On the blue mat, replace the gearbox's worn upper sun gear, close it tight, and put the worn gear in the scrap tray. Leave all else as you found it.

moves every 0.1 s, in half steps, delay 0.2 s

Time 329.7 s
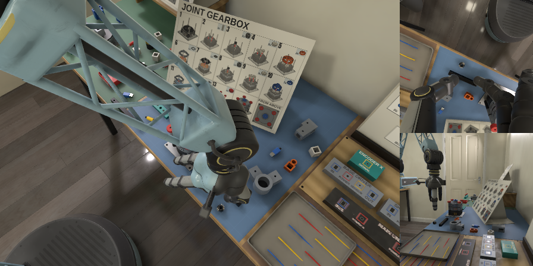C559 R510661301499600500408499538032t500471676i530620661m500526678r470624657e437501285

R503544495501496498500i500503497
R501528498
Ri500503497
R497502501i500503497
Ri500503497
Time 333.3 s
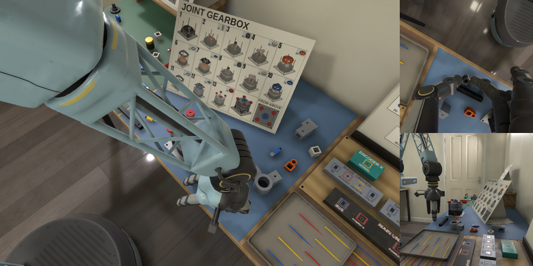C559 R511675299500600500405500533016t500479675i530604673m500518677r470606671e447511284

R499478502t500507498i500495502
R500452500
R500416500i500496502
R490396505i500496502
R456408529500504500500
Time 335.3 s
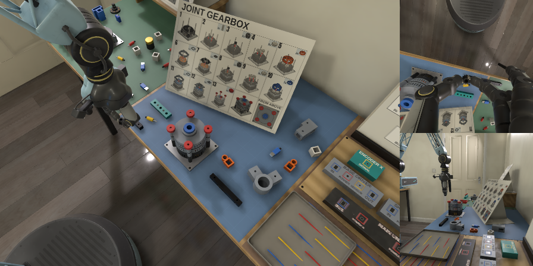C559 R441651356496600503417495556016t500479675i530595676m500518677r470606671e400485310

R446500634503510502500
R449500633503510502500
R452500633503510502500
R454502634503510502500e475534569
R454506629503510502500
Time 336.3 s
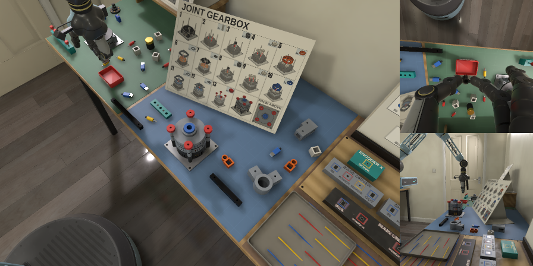C559 R414655421492600506430490571016t500479675i530595676m500518677r470606671e390501345

R501552498
R502536497
R501518498
hold
hold
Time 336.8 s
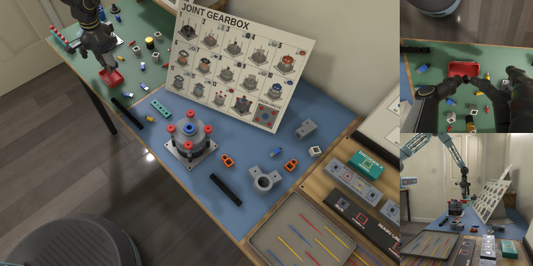C559 R413671424493599507431490571016t500479675i530595676m500518677r470606671e393510353

hold
R500500500
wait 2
R501514498
R503528499
R503534499
R500526500
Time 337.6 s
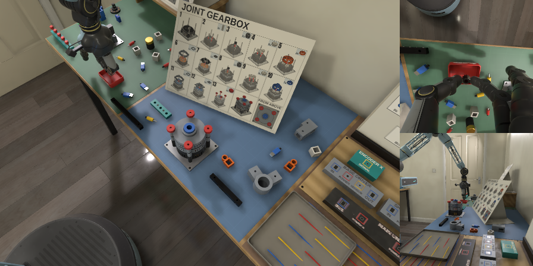C559 R413672423493599508431490571016t500479675i530595676m500518677r470606671e394511354

R498514499
R500504500t500508497m500491497
hold
hold
R500502500
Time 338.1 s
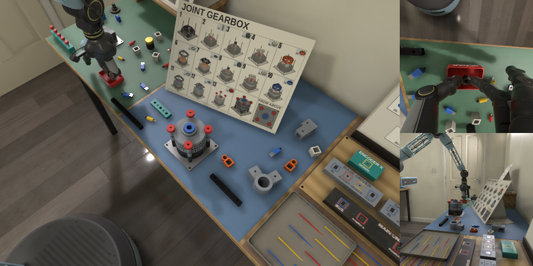C559 R414678423493599507431490571016t500479675i530595676m500518678r470606671e396514357

R500504500
R500506500
R501506498
R501506498
R500506500
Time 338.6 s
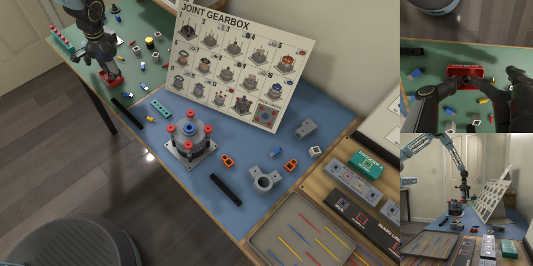C559 R414679423493599507431490571016t500480675i530595676m500518678r470606671e396515357

R500504500
hold
hold
hold
Rt500505498m500492497
Rt500502499m500497499
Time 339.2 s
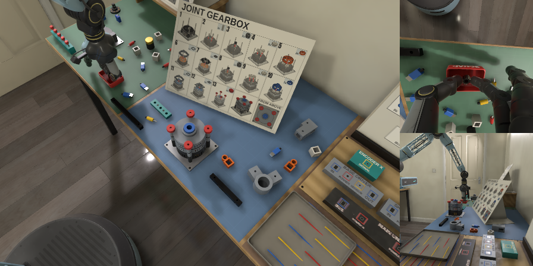C559 R414680423493599507431490571016t500480675i530595676m500519678r470606671e396516357

Rt500499500m500501500
hold
Rt500499500
Rt500499500m500501500
Rt500498500
hold
R500496500t500498500
R500484500
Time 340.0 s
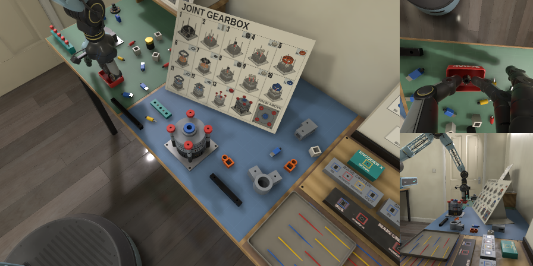C559 R414680423493599507431490571020t500478675i530595676m500521678r470606671e396516357

R500472500i500510495m500501500r500506496
R500464500i500517491r500510493e484478488
R500462500i500517490
R500468500t500499501i500515490r500508494
R500478500i500512491r500507494
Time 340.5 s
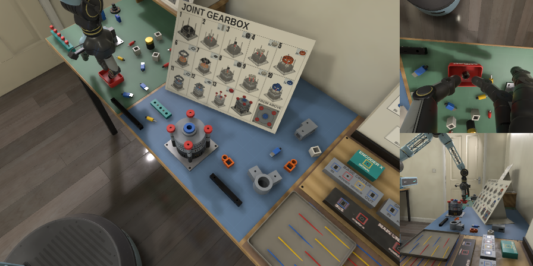C559 R414674423493599508431489571023t500476675i530607670m500522678r470613667e395512355

R500488500i500511491r500507494
hold
hold
Rr500505496
R500498500t500499500i500501499m500502500r500505496
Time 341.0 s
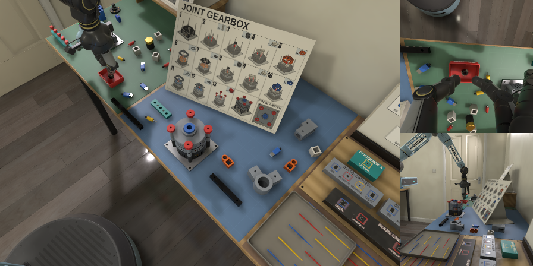C559 R414670423493599508431490571024t500475676i530623658m500522678r470620661e393509353

R500488500t500496500m500505500
R500474500t500492500m500508500
R499456497t500490500m500510500r500502498
R499440494t500488500m500511500
R498426492498500499500t500488500m500512500
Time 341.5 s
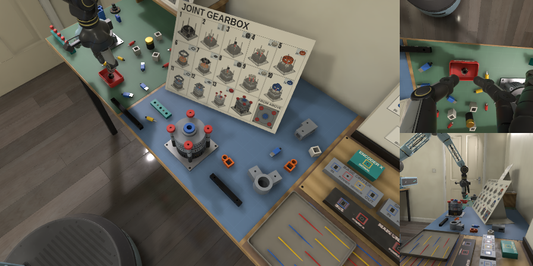C559 R414667423493599507431490571034t500470676i530625657m500528678r470623659e392508352

R494420487t500488500m500512500
R491420480497500498500t500488500m500512500
R489426472495500497500t500489500m500510500
R486438465495500497500m500507500
R484452462493500496500
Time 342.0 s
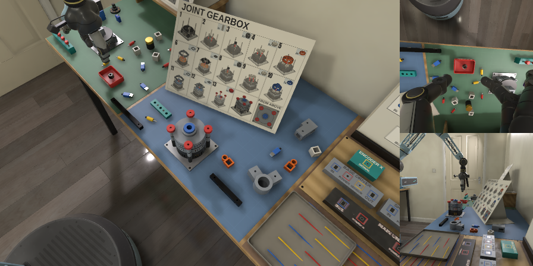C559 R412647420494600506430491571069t500454676i530625657m500545678r470623659e386497342

R483466459494500494500
R484476462493500496500
R485486464495500497500
R489492469495500497500
R492494476
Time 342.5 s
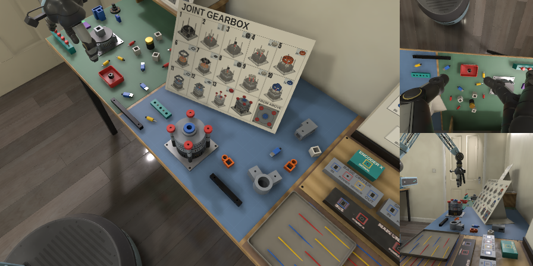C559 R408637410498600502430497572079t500448676i530625657m500550678r470623659e379488332

R493498481497500498500
R496500491
hold
hold
hold
